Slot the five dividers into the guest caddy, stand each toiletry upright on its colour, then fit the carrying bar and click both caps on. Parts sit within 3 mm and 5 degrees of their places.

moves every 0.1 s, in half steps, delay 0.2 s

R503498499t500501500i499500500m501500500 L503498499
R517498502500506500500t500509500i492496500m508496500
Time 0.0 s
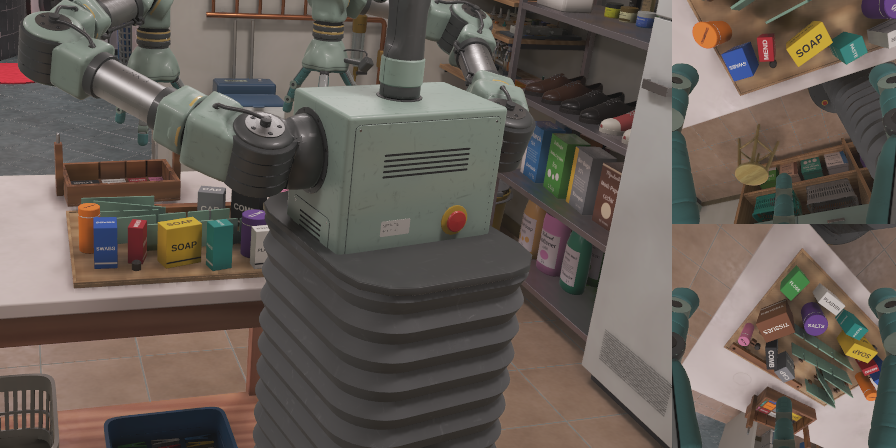C522 R501617684500600500412500452142t500418647i571541647m429541647e569572697 L423621655500600500588500547142t500582647i571459647m429459647e398575591

R539498512500514500500t500512500i490494500m510494500
R574498523500524500500t500511500i491494500m509494500 L504496497
R604498534500534500500t500507499i491495499m509495499
R624498538500540500500t500506500i491495500m509495500
R632498540500544500500t500505500i491495500m509495500
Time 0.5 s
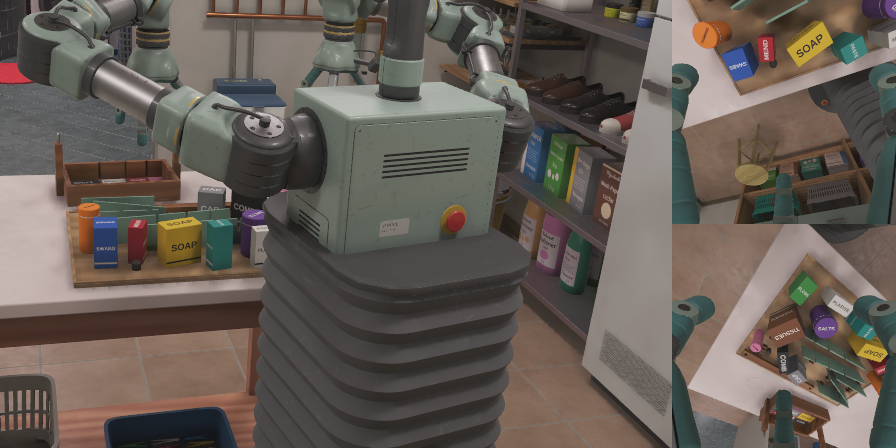C522 R511617688500600500407500464118t500432647i558533647m442533647e579574698 L423621655500600500588500547142t500582647i571459647m429459647e398575591

R634498537500544500500t500506500i490494500m510494500
R632498533500546500500t500507500i490494500m510494500 L501498498
R633498527500546500500t500508500i490494500m510494500
R633498522501546498500t500508500i490494500m510494500
R634496516501546498500t500508500i491495500m509495500
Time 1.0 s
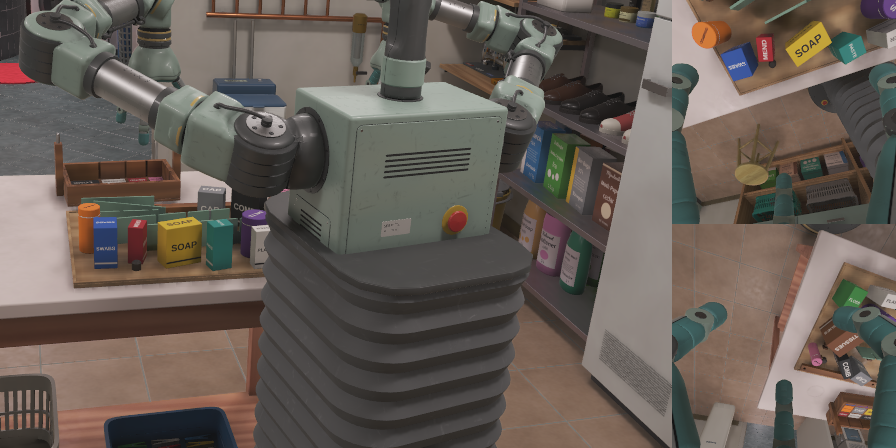C522 R540617697499600500400499498088t500443647i543525647m457525647e608577692 L424621655500600500588500547142t500582647i571459647m429459647e398575591

R635498510501546498500t500508500i496497500m504497500
R635496505500546500500t500509500i497498500m503498500
R633498500500548500500t500503500i494497499m506497499
R634498494500548500500t500513497i481489494m519489494
R633498488501546498500t500503500i499500500m501500500
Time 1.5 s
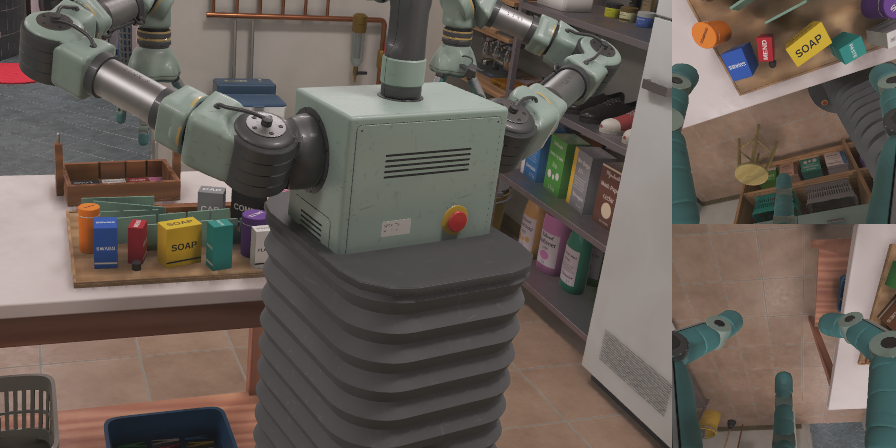C522 R571617700499600500406499533066t500455647i534520647m466520647e633583679 L424621656500600500588500547142t500582647i571459647m429459647e398575591

R611498486499538497500t500512498i491495497m509495497
R575498487499526497500t500499501i510506502m490506502
R543496491499516497500
R529496493501512498500i509505502m491505502
R526496493500510500500
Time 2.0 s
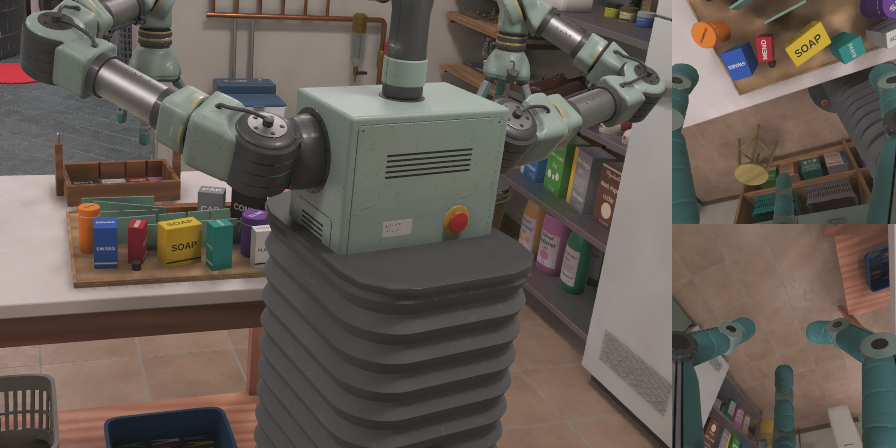C522 R593617698500600500418500557057t500462646i531518646m469518646e647590666 L424621655500600500588500547142t500582647i571459647m429459647e398575591

R530498491500510500500
R530496491500510500500
R532496490501510498500
R530496491500510500500
R524496492500510500500
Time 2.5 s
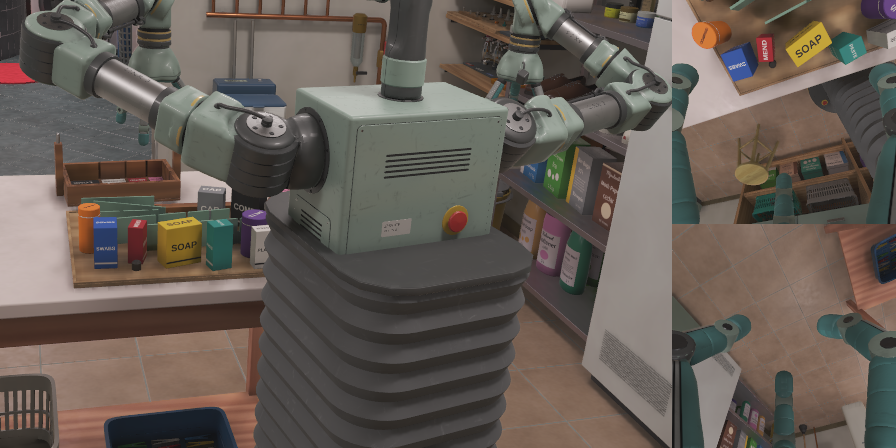C522 R599617697500600500423500564063t500460646i534520646m466520646e650592662 L424621656500600500588500547142t500582647i571459647m429459647e398575591

R517496493
R510496494
hold
hold
hold
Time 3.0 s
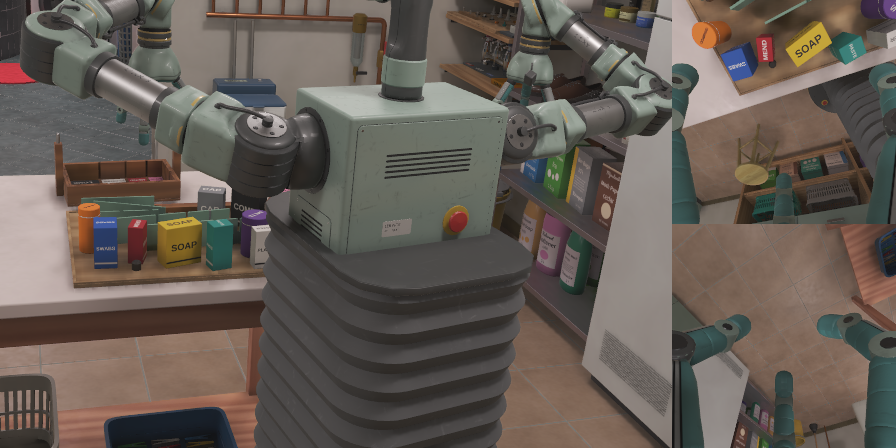C522 R603617696499600500426500567063t500460646i534520646m466520646e652593660 L424621656500600500588500547142t500582647i571459647m429459647e398575591

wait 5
B500499502
B499496506
B497493511
B495489517
B494486522
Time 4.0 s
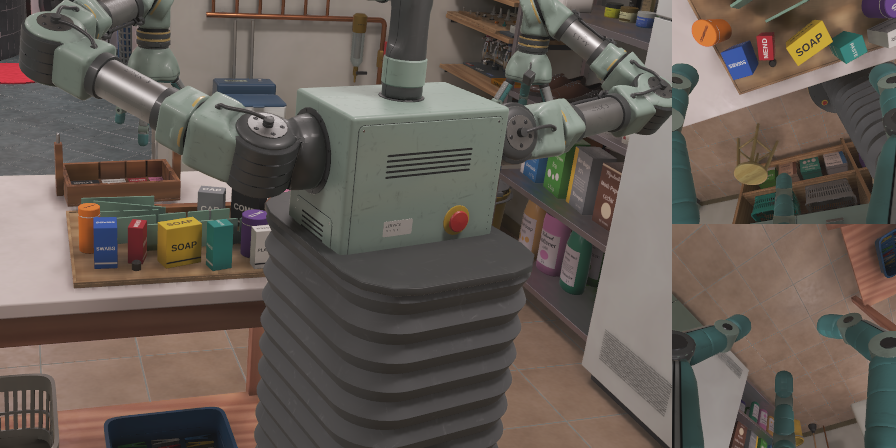C522 R602617698500600500425500566063t500460646i534520646m466520646e652593662 L423621654500600500587500549142t500582647i571459647m429459647e399575589

B493482528
B492479533
B491475538
B491472543
B490469548
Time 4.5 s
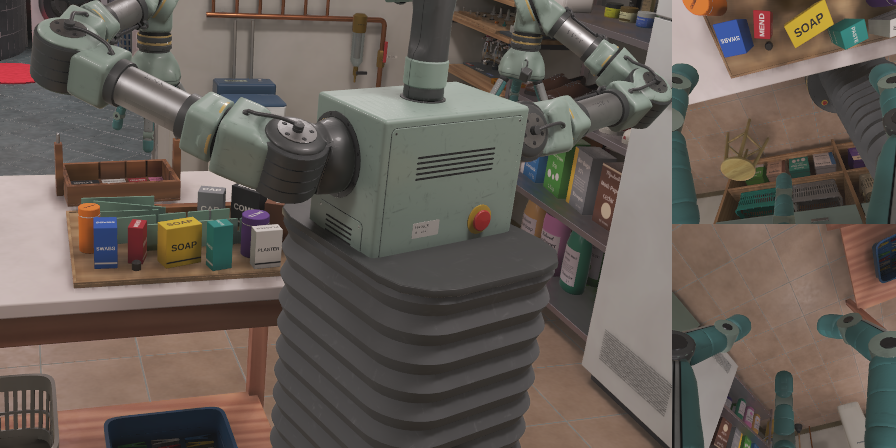C522 R599617706500600500418500557063t500460646i534520646m466520646e652593676 L426621643500600500582500558142t500582647i571459647m429459647e409575576

B489467553
B487464557
B486461561
B486458565
B486455569
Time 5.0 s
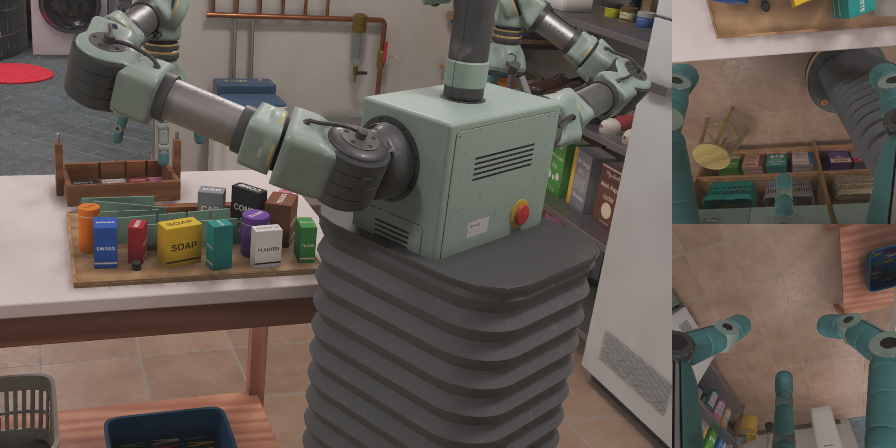C522 R591617720500600500408500540063t500460646i534520646m466520646e649593701 L433621625500600500569500573142t500582647i571459647m429459647e430575556

B485453572
B484451575
B483449578
B483448581
B483446583
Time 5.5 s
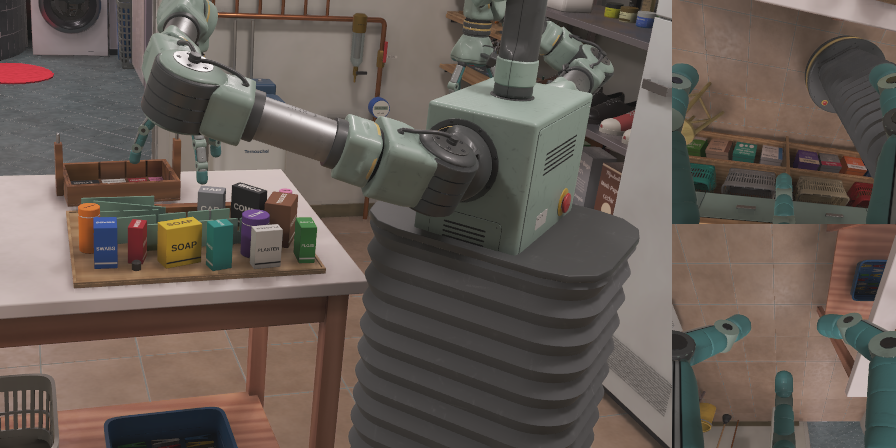C522 R576617737500600500401500515063t500460646i534520646m466520646e637593734 L449621604500600500547500588142t500582647i571459647m429459647e463575537

B483445585
B482444587
B482443588
B482442589
B482442590
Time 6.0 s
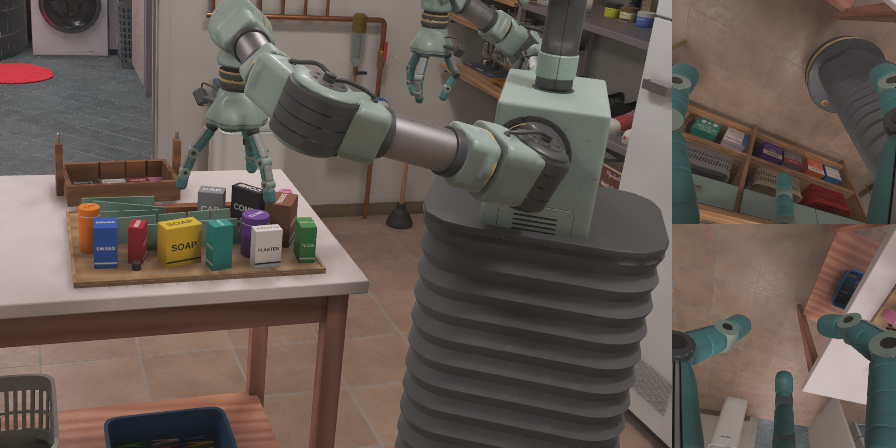C522 R553617751500600500401500483063t500460646i534520646m466520646e613593767 L474621585500600500518500598142t500582647i571459647m429459647e508575525

B482442590
B482441589
B482442589
B482442589
B483443588
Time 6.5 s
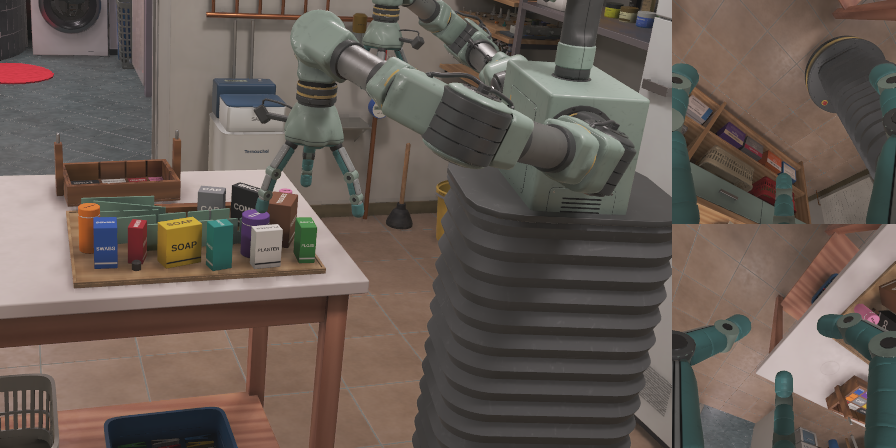C522 R527617757500600500412500453063t500460646i534520646m466520646e577593791 L504621575500600500485500599142t500582647i571459647m429459647e556575529

B483444586
B483446584
B483447582
B484448580
B484450577
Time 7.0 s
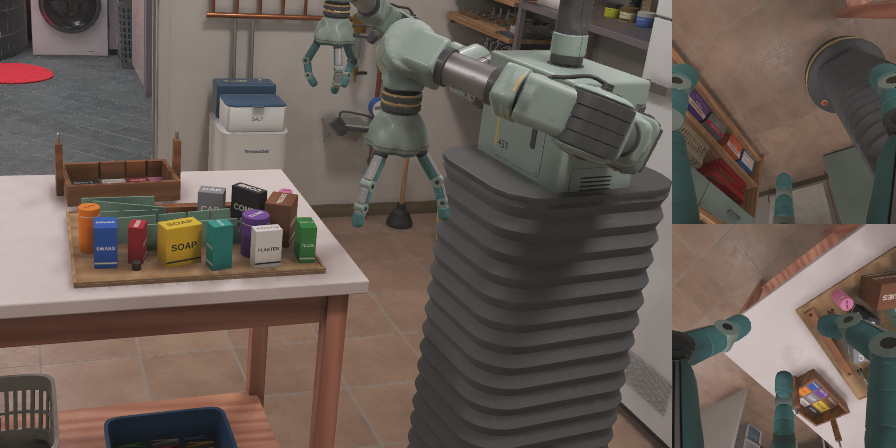C522 R500617755500600500431500428063t500460646i534520646m466520646e538593802 L535621574500600500455500589142t500582647i571459647m429459647e599575547

B484453574
B485455570
B486457567
B486459563
B487462559
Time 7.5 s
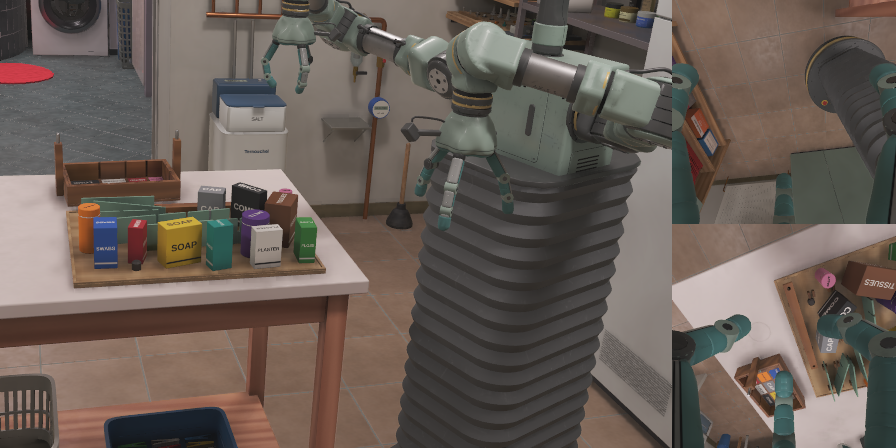C522 R479617746500600500452500412063t500460646i534520646m466520646e503593802 L561621582500600500433500575142t500582647i571459647m429459647e629575571

B488465554
B489468550
B490471546
B491474541
B492477535
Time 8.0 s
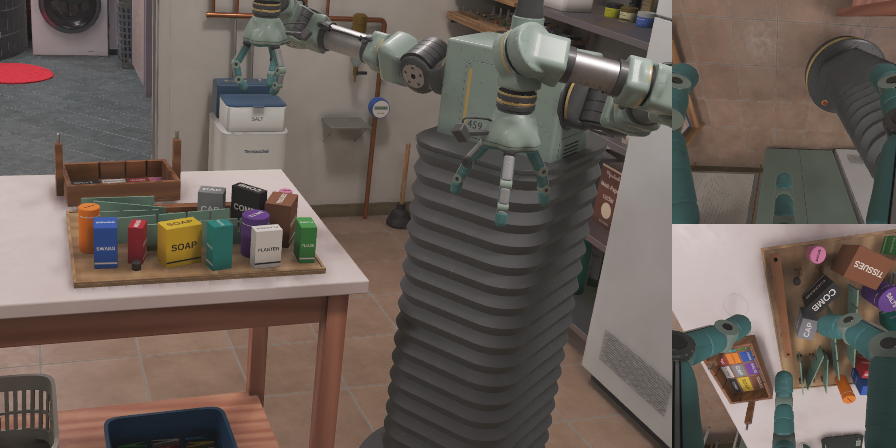C522 R465617737500600500470500405063t500460646i534520646m466520646e478593796 L577621591500600500420500560142t500582647i571459647m429459647e647575594

B492480530
B494484525
B495488520
B497491514
B498494509
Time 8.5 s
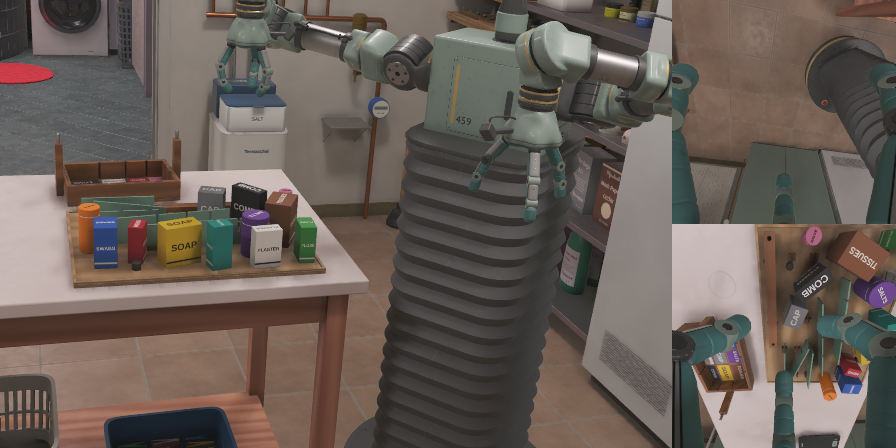C522 R459617731500600500481500402063t500460646i534520646m466520646e465593791 L585621598500600500414500551142t500582647i571459647m429459647e654575608

hold
hold
hold
hold
hold
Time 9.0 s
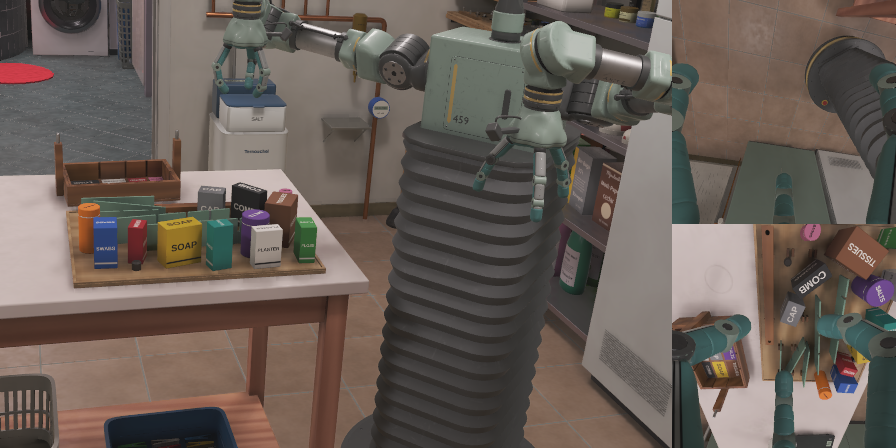C522 R458617729500600500482500402063t500460646i534520646m466520646e463593790 L587621598500600500413500550142t500582647i571459647m429459647e655575610

hold
hold
hold
hold
B500499501
B497493510
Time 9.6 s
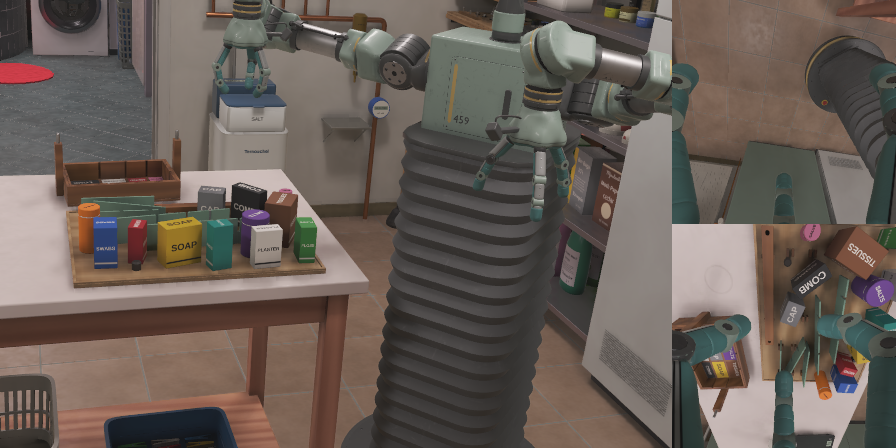C522 R458617729500600500482500402063t500460646i534520646m466520646e463593790 L587621598500600500413500550142t500582647i571459647m429459647e655575610

B493483525
B488472543
B485463556
B482456565
B482453570
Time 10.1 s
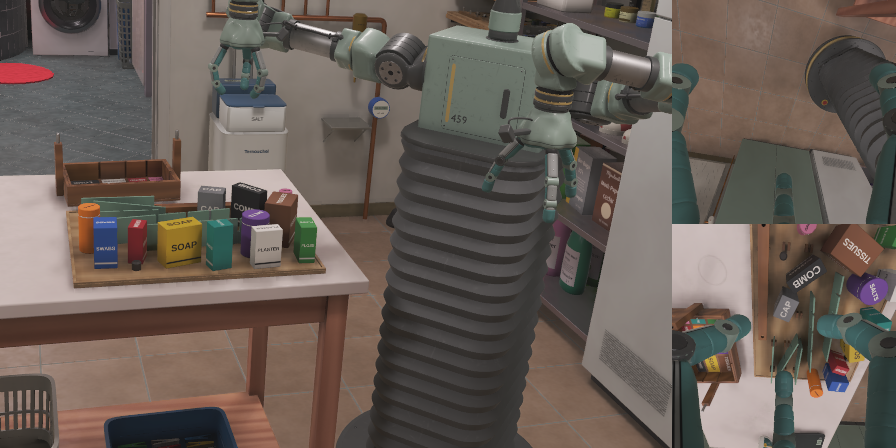C522 R454617723499600500491500400063t500460646i534520646m466520646e451593784 L594622604500600501409500542142t500582647i571459647m429459647e661575626

B482453570
B484457565
B486463555
B489473542
B493484525
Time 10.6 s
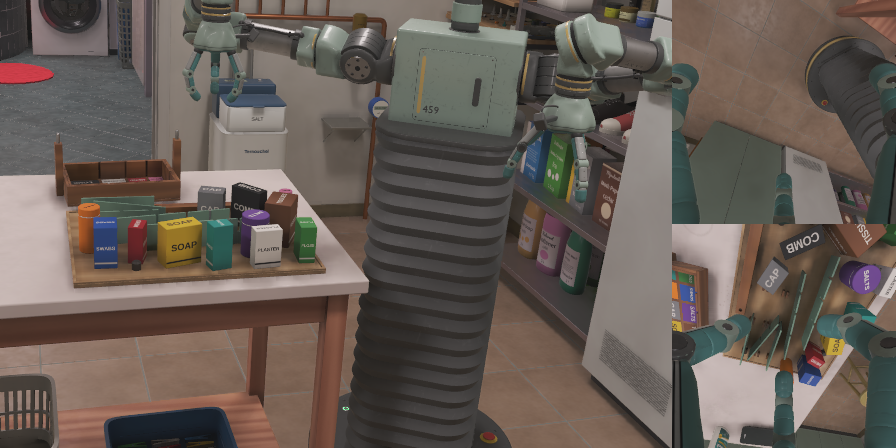C522 R442617709501600500515500401063t500460646i534520646m466520646e426593766 L606621626501600500402501519142t500582647i571459647m429459647e668575662

hold
hold
hold
hold
hold
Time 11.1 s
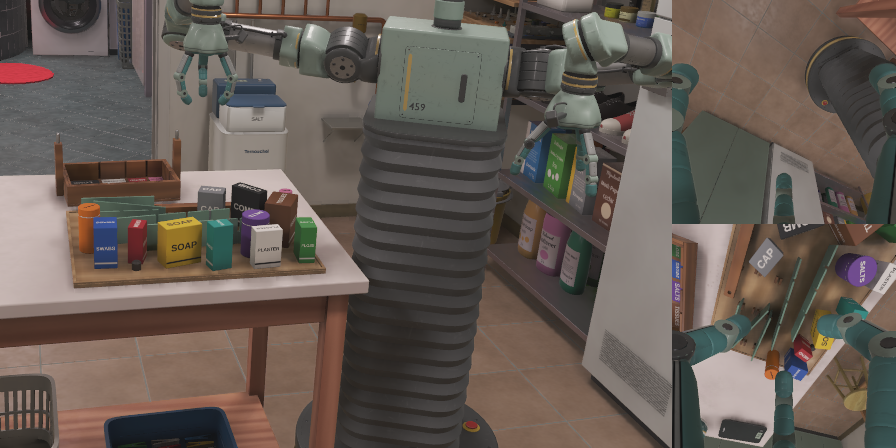C522 R441617704500600500521500402063t500460646i534520646m466520646e423593762 L610621631500600500401500513142t500582647i571459647m429459647e669575669

hold
hold
hold
hold
hold
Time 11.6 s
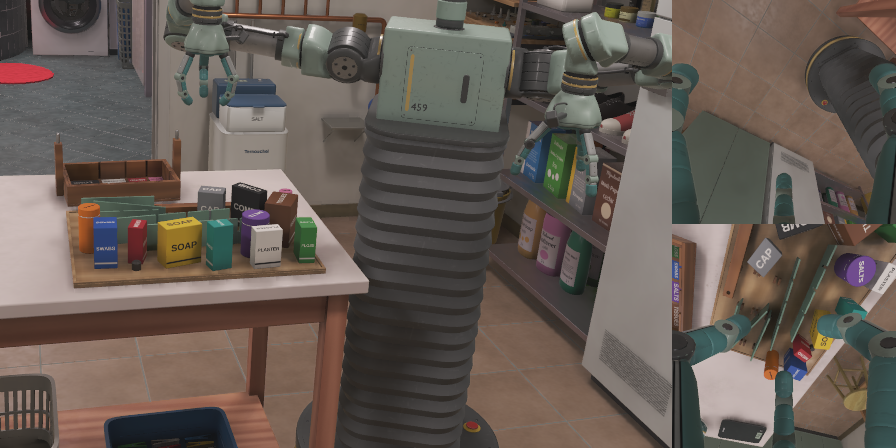C522 R441617704501600500521500402063t500460646i534520646m466520646e423593762 L609621632500600500401500513142t500582647i571459647m429459647e668575669

hold
hold
R492496498498496499500t500506500i494497500m506497500
R481500488495490497500t500512500i490494500m510494500
R468530474490482497500t500512500i490494500m510494500
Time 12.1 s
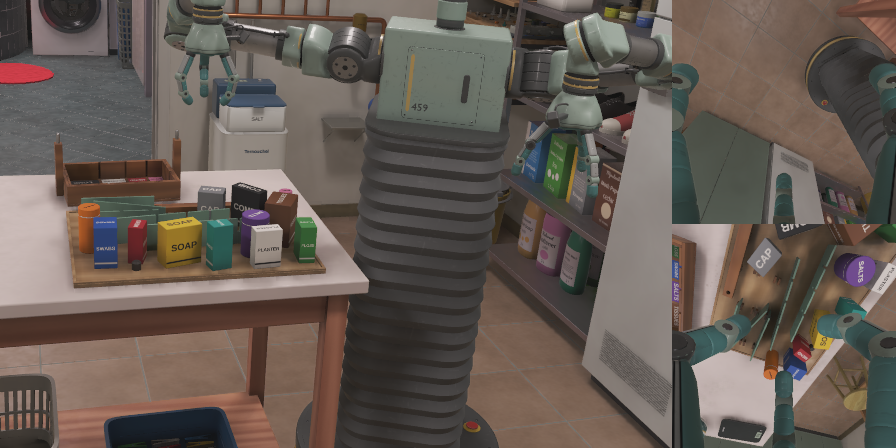C522 R441617703500600500521500402063t500461646i534520646m466520646e423593762 L610621632500600500401500513142t500582647i571459647m429459647e669575669

R460564468488478496500t500512500i490494500m510494500
R460590468490478497500t500504499i495497498m505497498
R467598473490480497500t500514495i482490492m518490492
R477598479491484500500t500502499i498499499m502499499
R483596484491488500500t500510496i488493495m512493495e500528521
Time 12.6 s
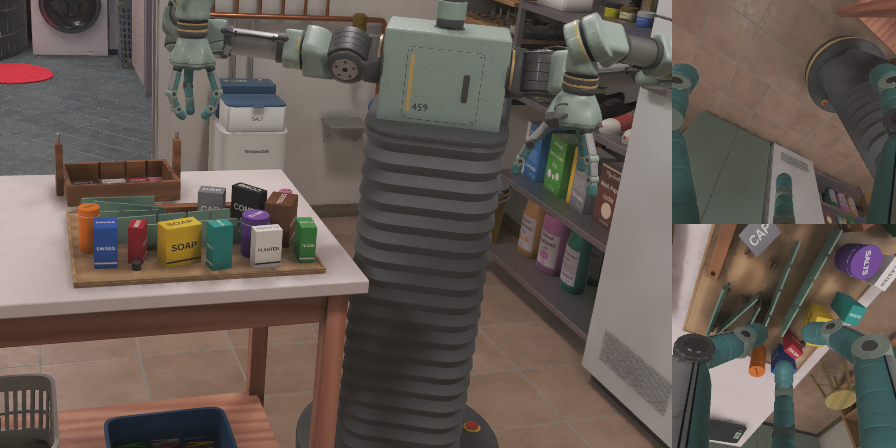C522 R433629697504600494534493406031t500477646i521512645m479512645e422600764 L610621632500600500401500513142t500582647i571459647m429459647e669575669

R488592489495492502500t500496503i506503504m495503504e501514516
R492590494496494500500t500503499i495497498m505497498
R496586495t500494503i507504504m493504504
R497584496
R498580499
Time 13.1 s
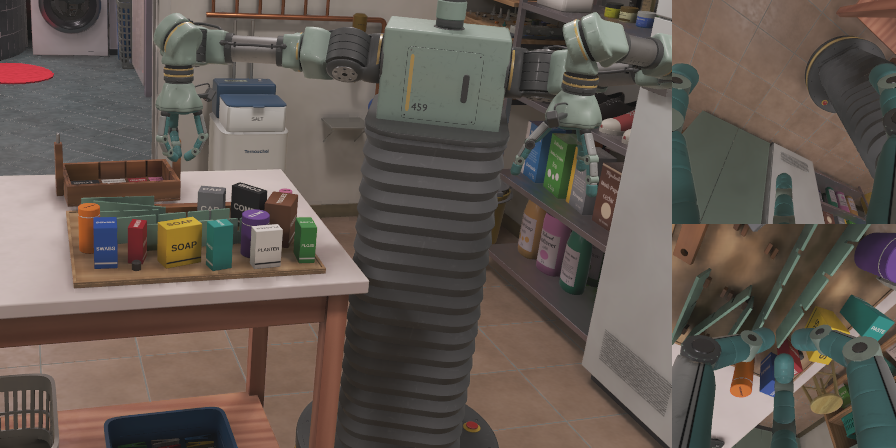C522 R430651693505599490542489410015t500483644i513507643m487507643e423605769 L610621632500600500401500513142t500582647i571459647m429459647e669575669

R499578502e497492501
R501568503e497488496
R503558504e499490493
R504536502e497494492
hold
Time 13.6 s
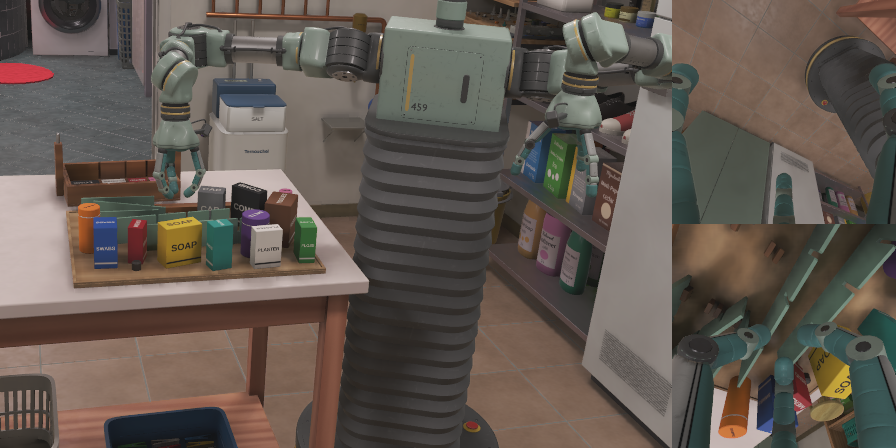C522 R429669693505599490542489410027t500478646i519511646m481511646e423605769 L610621632500600500401500513142t500582647i571459647m429459647e669575669

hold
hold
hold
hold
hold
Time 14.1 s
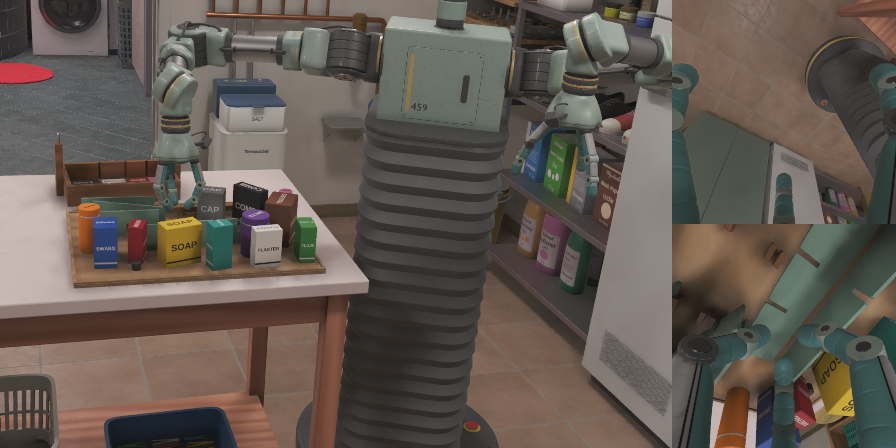C522 R429672693505599490542489410027t500478646i519511646m481511646e423605769 L610621632500600500401500513142t500582647i571459647m429459647e669575669

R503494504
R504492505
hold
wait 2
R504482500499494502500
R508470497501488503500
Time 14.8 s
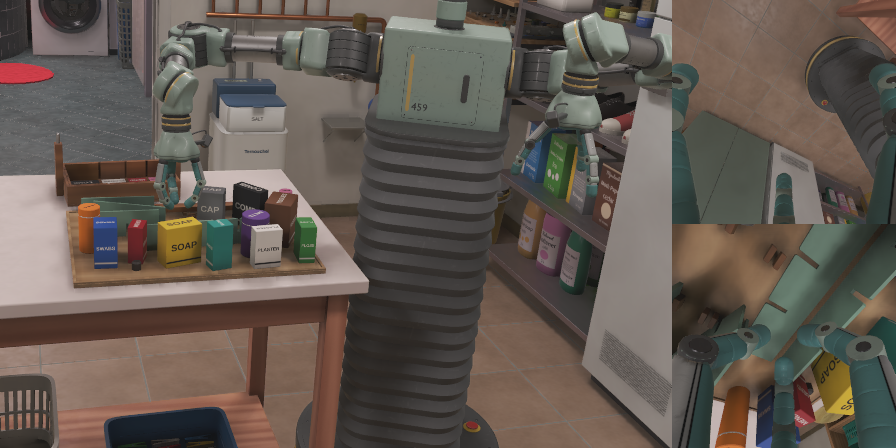C522 R429672693505599490542489410027t500478646i519511646m481511646e423605770 L610621632500600500401500513142t500582647i571459647m429459647e669575669

R514472494504476505500
R519484490506468505500
R523494490508460506500
R523498490508458506500
R523498490508456506500
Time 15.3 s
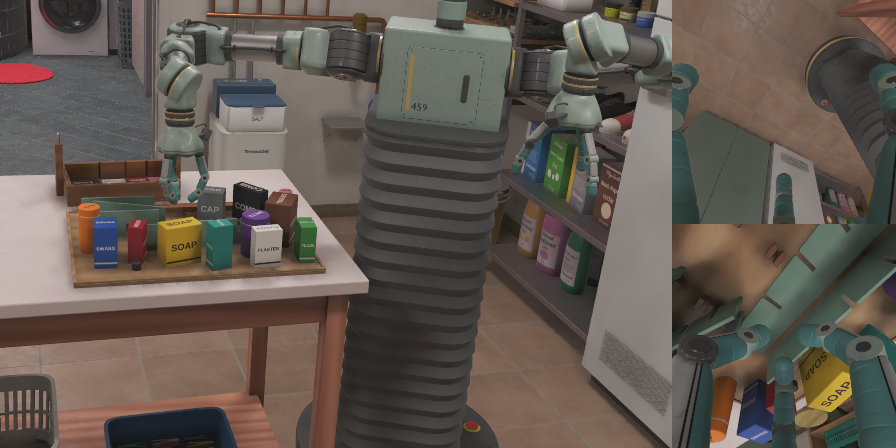C522 R432668691503600493558493419027t500478646i519511646m481511646e423602765 L610621632500600500401500513142t500582647i571459647m429459647e669575669

R524498488508458506500
R524498488508458506500
R524498488509458505500
R523496490510456503500
R523496490510456503500
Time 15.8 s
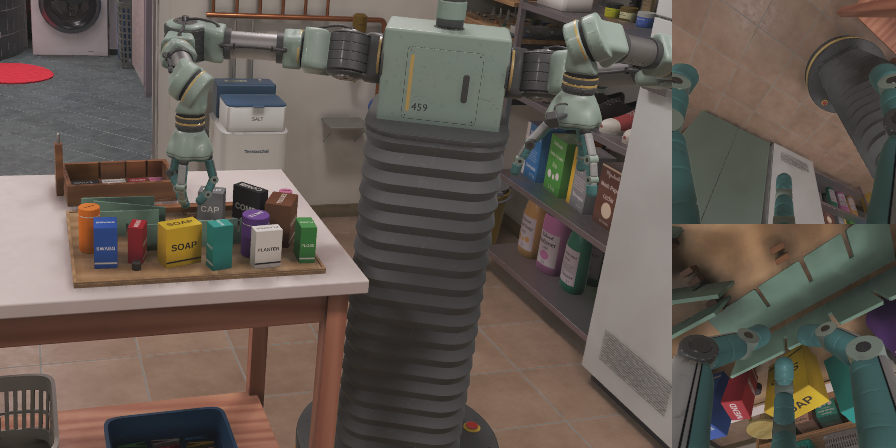C522 R437668689500600500582500442027t500478646i519511646m481511646e422599757 L610621632500600500401500513142t500582647i571459647m429459647e669575669

R523498490508458502500
R524498488508458502500
R523498490509458500500
R523500490511460501500
R517512493509470500500
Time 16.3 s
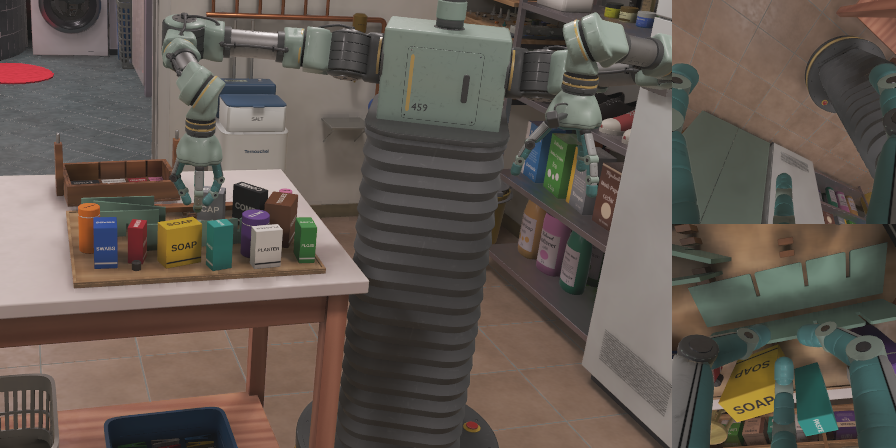C522 R441668686497600507596505472027t500478646i519511646m481511646e423596748 L610621632500600500401500513142t500582647i571459647m429459647e669575669

R512522495504482500500e505488469
R505520498e503492481
Re502498488
R504498502500498500500
R503496504
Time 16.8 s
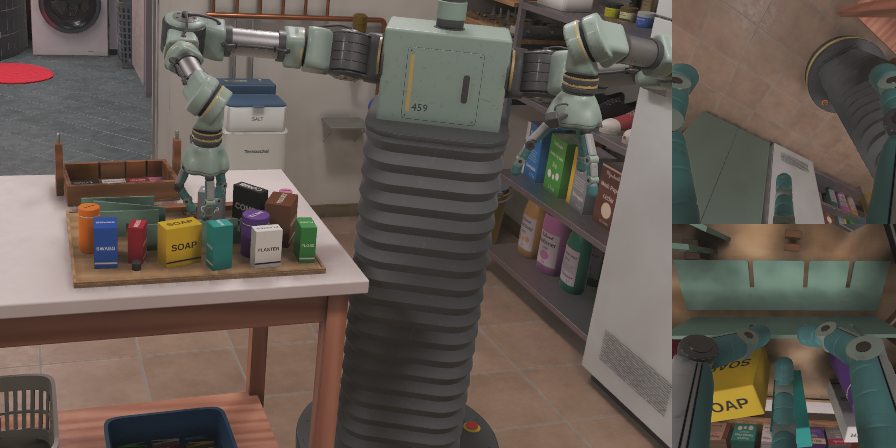C522 R444672685496599510599506487027t500478646i519511646m481511646e423595743 L610621632500600500401500513142t500582647i571459647m429459647e669575669

hold
R502500501
R501512503
R501524503
R500534504
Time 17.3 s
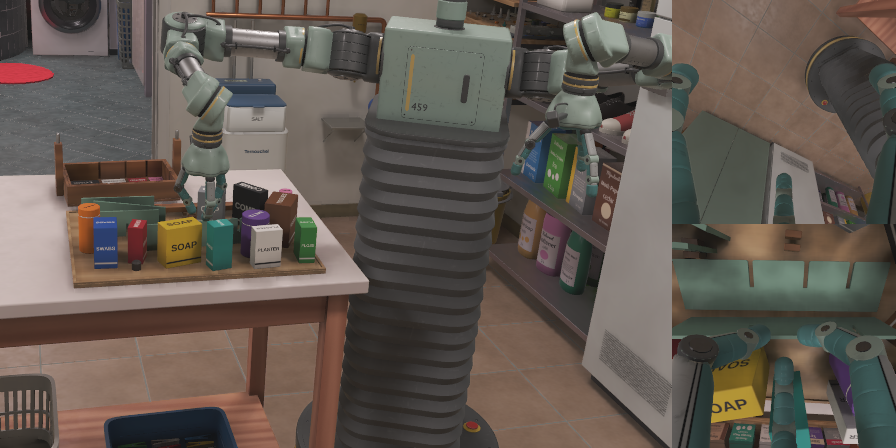C522 R444673685496599511599506488027t500478646i519511646m481511646e423595743 L610621632500600500401500513142t500582647i571459647m429459647e669575669

R501532503
R501522503
hold
hold
hold
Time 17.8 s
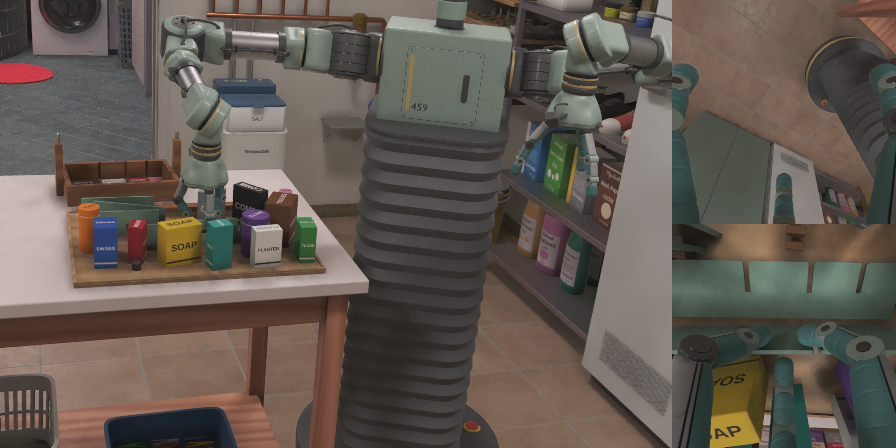C522 R443679685496599511599506488027t500478646i519511646m481511646e424597742 L610621632500600500401500513142t500582647i571459647m429459647e669575669

Rt500506500i495497500m504497500
hold
Rt500505500m505497500
Rm506497499
Rm506497499
Rm507496498
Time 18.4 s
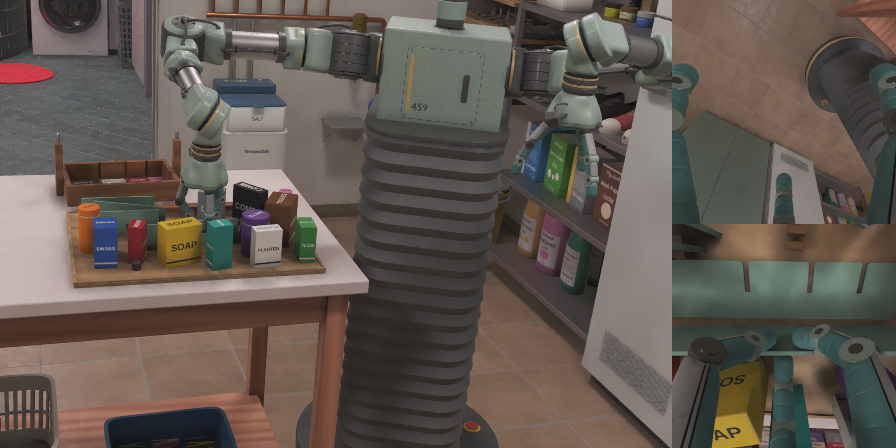C522 R443679685496599511599506488015t500484646i514508646m487508646e424597742 L610621632500600500401500513142t500582647i571459647m429459647e669575669

Rm507496498
Rm507496497
Ri499500500m508496496
Rt500501500i497500500m509495495
Ri496501500
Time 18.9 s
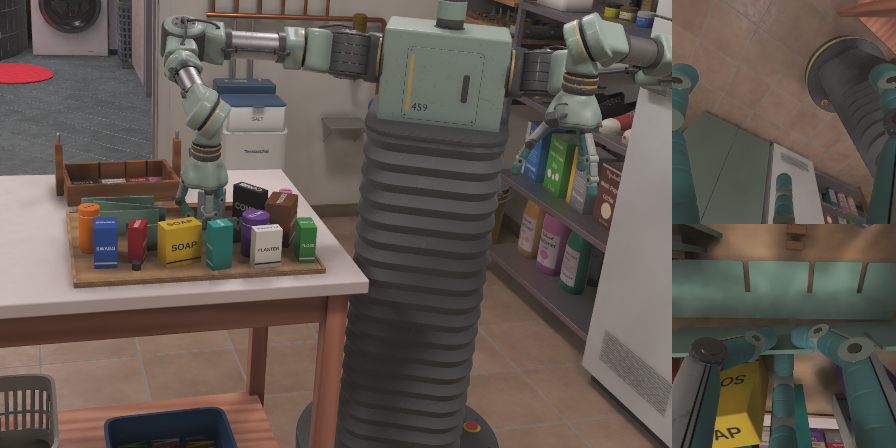C522 R443679685496599511599506487011t500484647i515507647m493504645e424597742 L610621632500600500401500513142t500582647i571459647m429459647e669575669

Rt500502500i494502500m509495494
Rt500503499i493502499
R504494502i493503498
R501474503
R500448504
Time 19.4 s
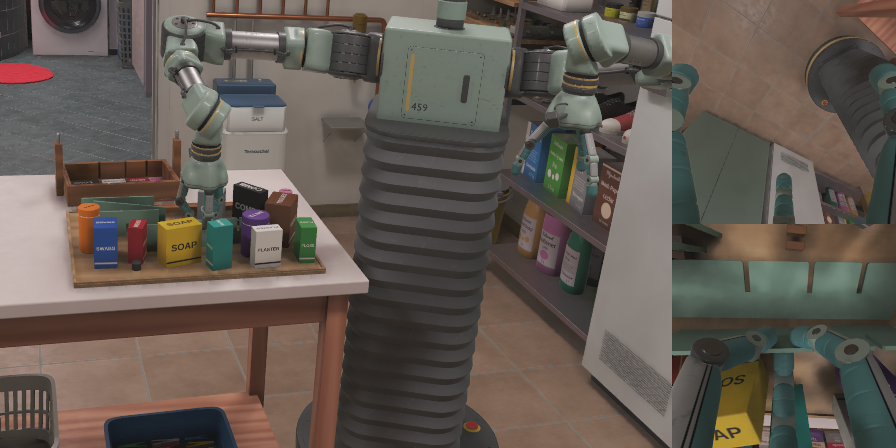C522 R443679685496599511599506487010t500484647i513508648m493504645e424597742 L610621632500600500401500513142t500582647i571459647m429459647e669575669

R489418512
R479402523497500501500
R459402539496500500500
R442412555496500498500
R423432570495500497500
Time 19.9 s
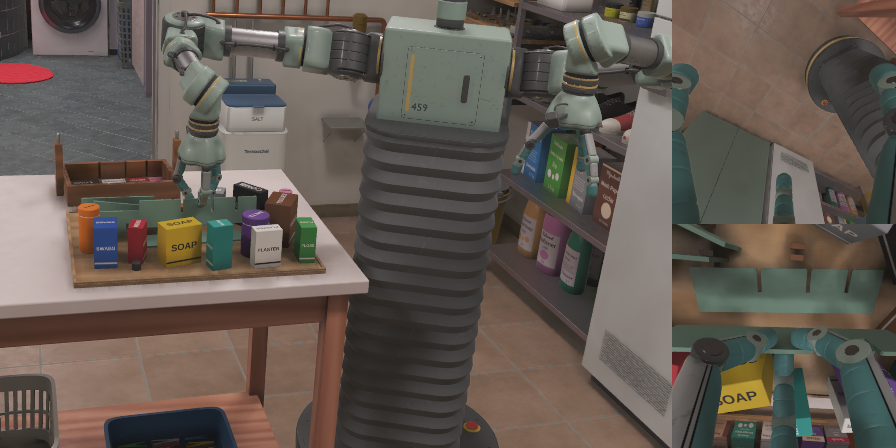C522 R440663688496599509599505487010t500485647i513508647m493504645e423595750 L610621632500600500401500513142t500582647i571459647m429459647e669575669

R411448580495500497500
R405458586495500497500
R406462588496500500500
R409464592496500500500
R413464597e515508571
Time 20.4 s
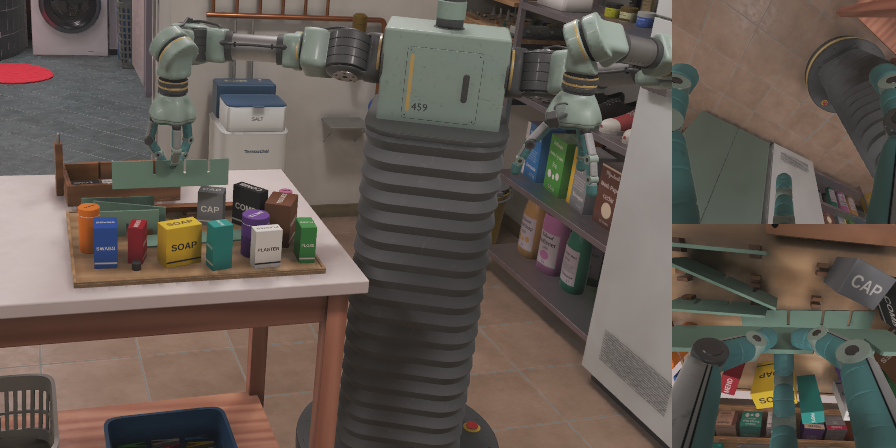C522 R420651705499600504599502487010t500485647i513508647m493504645e423605772 L610621632500600500401500513142t500582647i571459647m429459647e669575669

R416464600e517490567
R419462602e516470565
R424462605e518460564
R432464609e522450561 Le496500498
R437462611504500502500e526448559
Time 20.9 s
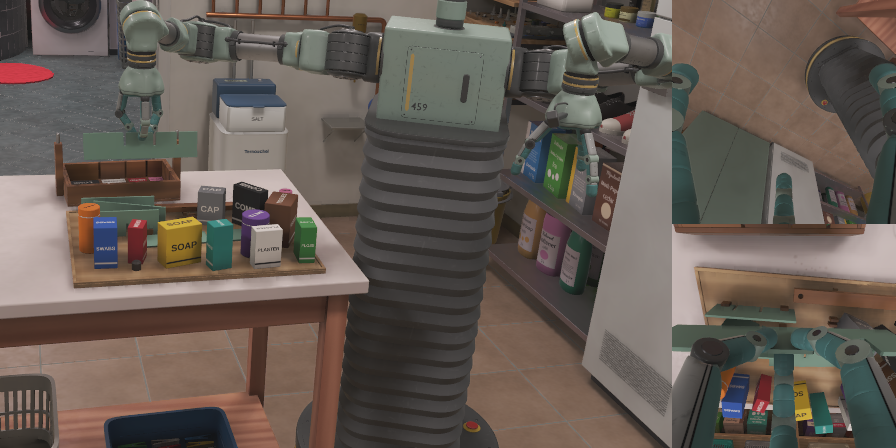C522 R401644726499600503599501487010t500485647i513508647m493504645e428603788 L610621632500600500401500513142t500582647i571459647m429459647e669575669

R444464615505500503500e526444554
R447466617507502504500e525450547
R452474617507502504500
R456494610507500504500
R461514599507500504500
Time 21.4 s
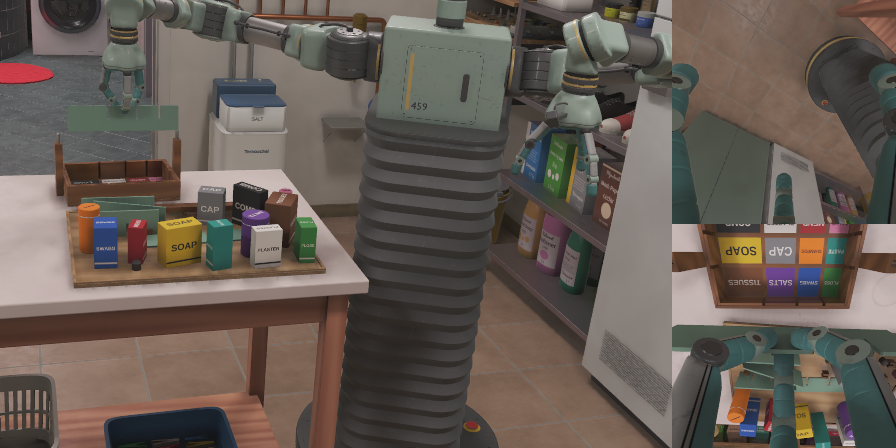C522 R387637752498600507599503486010t500485647i513508647m493504645e434592801 L610621632500600500401500513142t500582647i571459647m429459647e669574669

R470540579
R478558559
R488568536504500502500e505538512
R495570522e503544508
R499568511
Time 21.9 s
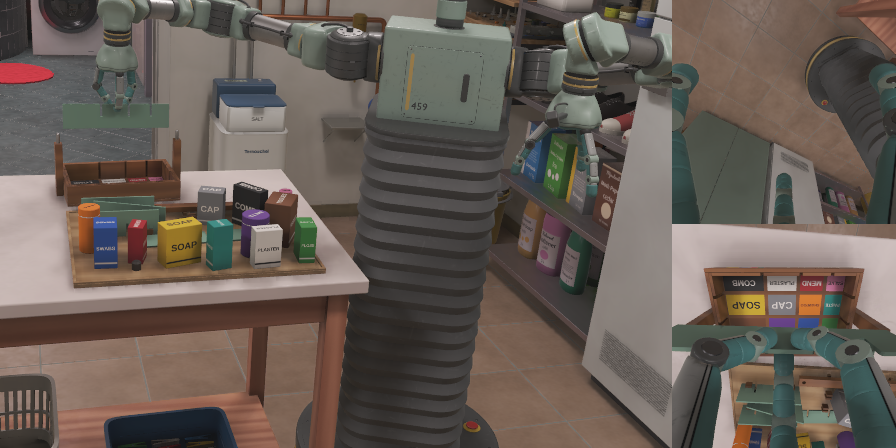C522 R380646768496599510599505486010t500485647i513508647m493504645e437595807 L610621632500600500401500513142t500582647i571459647m429459647e668574669

R500564504499500502500
R502560501
R504550502
R504530502
R504512502
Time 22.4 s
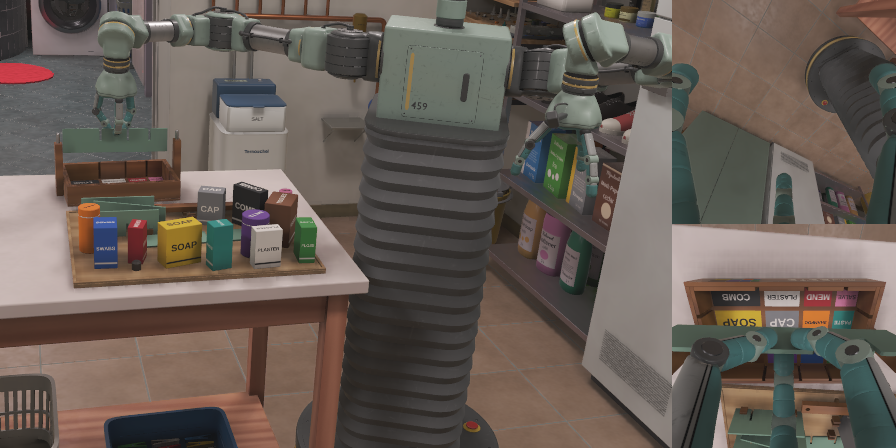C522 R380661769496599510599506486010t500485647i513508647m493504645e437603808 L610621632500600500401500513142t500582647i571459647m429459647e669574669

hold
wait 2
R502502501502498501500
R502506501504498500500
R502508501506496501500
R502508501508496502500
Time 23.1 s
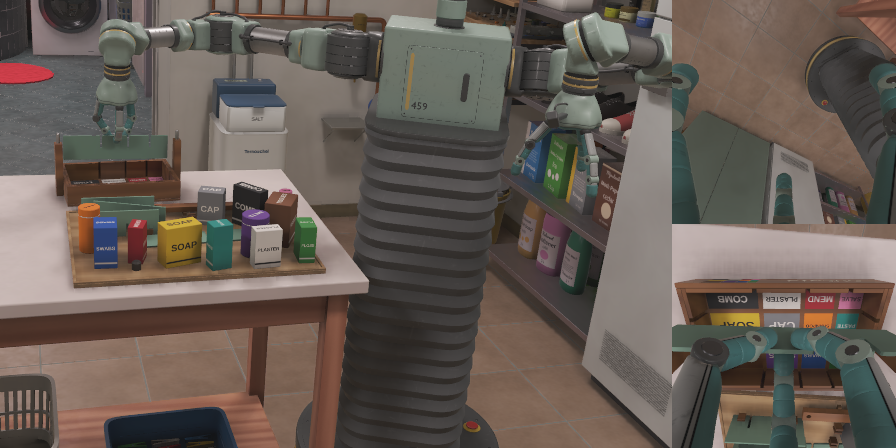C522 R380663769495599511599506487010t500485647i513508647m493504645e437604808 L610621632500600500401500513142t500582647i571459647m429459647e669574669

R503510499508496502500
R504514500
R504518502
R504520502
R501516503500500500500
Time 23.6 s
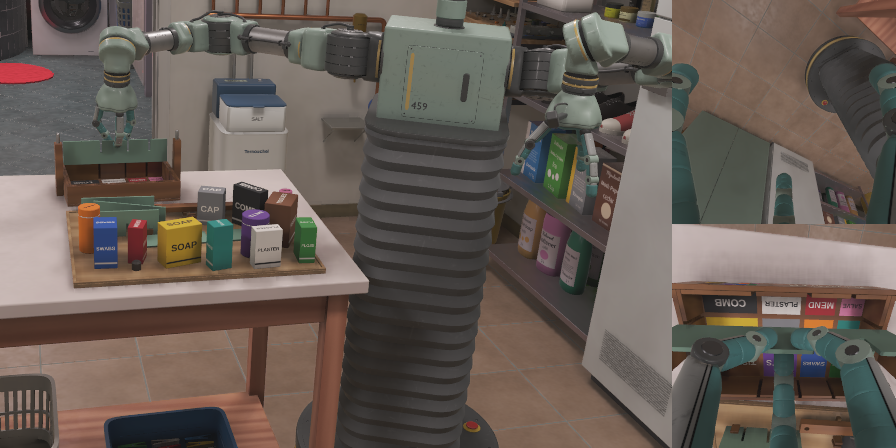C522 R380667769494599516599507490010t500485647i513508647m493504645e437604806 L610621632500600500401500513142t500582647i571459647m429459647e669574669

R502506501e499510497
Re499510497
hold
hold
hold
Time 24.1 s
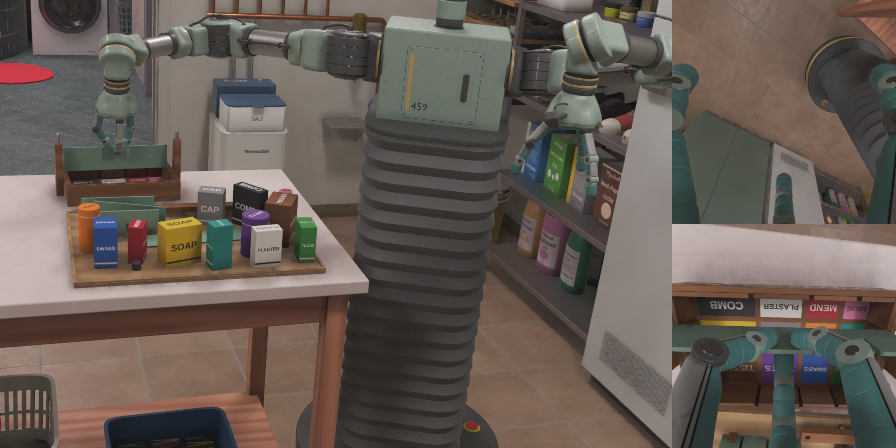C522 R380670769494599516599507490010t500485647i513508647m493504645e437606806 L610621632500600500401500513142t500582647i571459647m429459647e668575669

hold
hold
R503506504
R503516504
R502530501
R502536501
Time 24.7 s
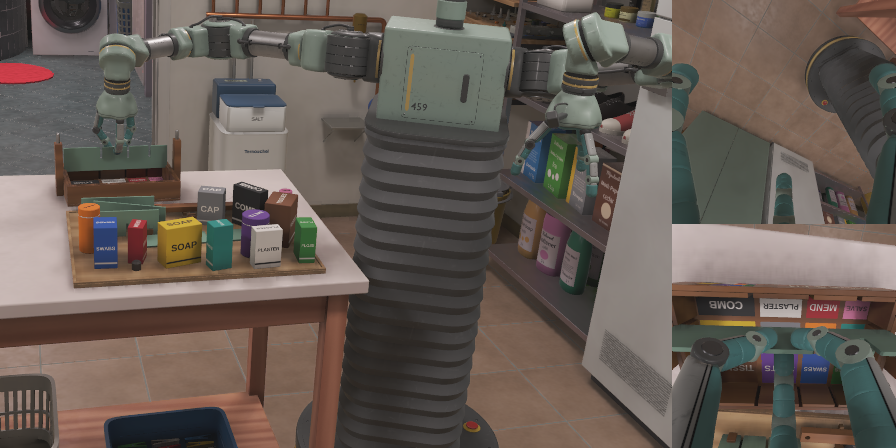C522 R380671769494599516599507490010t500485647i513508647m493504645e437607806 L610621632500600500401500513142t500582647i571459647m429459647e668575669

R502538501
R504532502
R502520501
hold
hold
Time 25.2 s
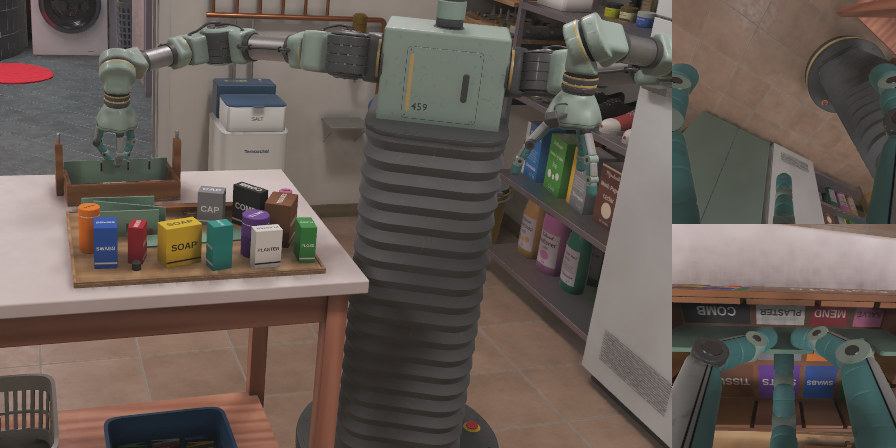C522 R380679769495599516599507490010t500485647i513508647m493504645e436610805 L610621632500600500401500513142t500582647i571459647m429459647e668575669

hold
R504500502t500500499i501500500m503498499
Rt500501500i499500500m501500500
Rt500499500i501501500m499501500
R502494501t500497500i502502500m498502500
R504476500t500496500i504503500m497502500
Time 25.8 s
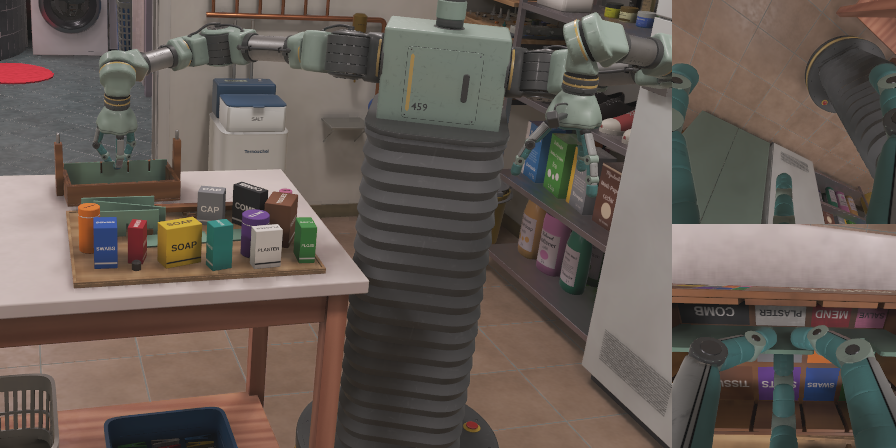C522 R380679769494599516599507490011t500484647i513508647m492504646e436610805 L610621632500600500401500513142t500582647i571459647m429459647e668575669

R512454495t500492500i507504500m491506500
R535444476498498499500t500485500i512507500m483510501e503480508
R563448454496498498500t500482500i516509500m479512501e504488509
R586462435495496497500e506498510
R597474427493496496500e505504507
